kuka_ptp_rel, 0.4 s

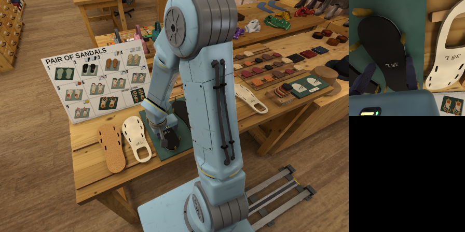R joints 7 24 16 138 -27 22 19, 394 37 21, 1 0 -100, -6 100 0, 72. Torso joints 514. Base. Camera 10 152 625, 58 -28 -77, -43 -90 0

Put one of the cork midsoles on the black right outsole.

PTP_REL {A1 -5.22, A2 -2.69, A3 2.33, A4 -2.44, A5 2.26, A6 5.91, A7 3.08}
